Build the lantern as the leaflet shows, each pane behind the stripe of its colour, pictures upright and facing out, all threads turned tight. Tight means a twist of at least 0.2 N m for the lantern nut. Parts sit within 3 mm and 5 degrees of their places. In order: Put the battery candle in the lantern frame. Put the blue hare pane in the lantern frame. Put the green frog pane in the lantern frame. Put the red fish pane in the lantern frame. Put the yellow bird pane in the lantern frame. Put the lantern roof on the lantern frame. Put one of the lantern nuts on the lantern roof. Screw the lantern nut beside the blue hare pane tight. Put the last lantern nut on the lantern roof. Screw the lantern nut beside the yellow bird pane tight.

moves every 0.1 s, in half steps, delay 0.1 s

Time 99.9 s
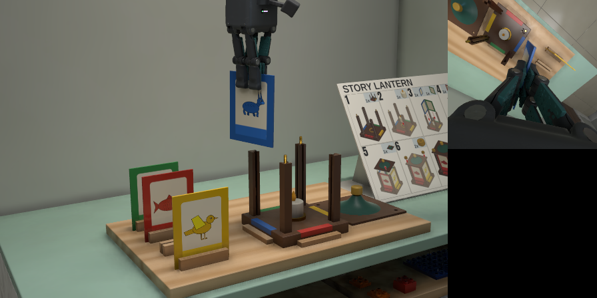C514 R517533507497600503423500437002e632439519

R536524515500540500500
R518528508500522500500
R507522503500510500500
R502512500
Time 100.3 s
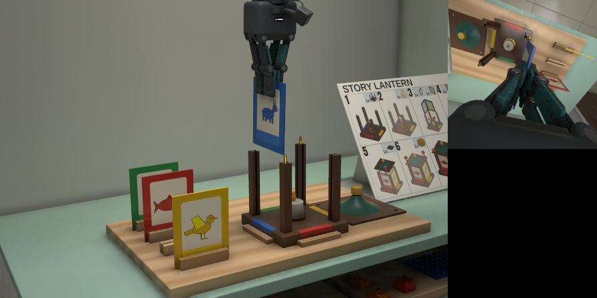C514 R522537509498600503411500454002e635436516

hold
hold
hold
R500502500
R500506500
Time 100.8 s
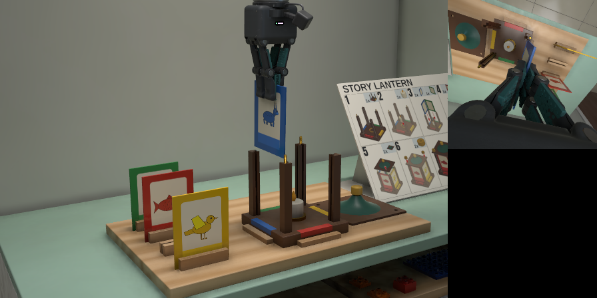C514 R522538509498600503411500454002e634436516

R500508500
R500508498
R500508498
R502508498
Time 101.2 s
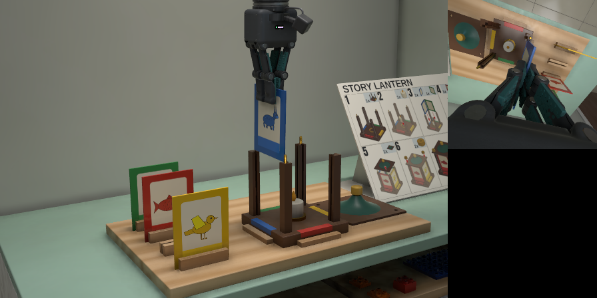C514 R522540509498600503411500454002e634437516

R502508498e499504506
R500508500
R498514502498500498500
R497522505495500497500
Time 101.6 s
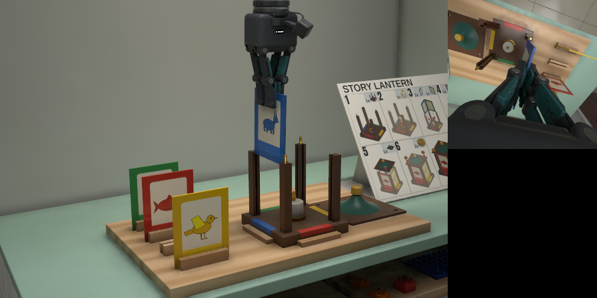C514 R522542509499600503411500454002e633438517

R497532505495500497500
R497544505496500499500
R498556502e479518517
R500566500e476520513
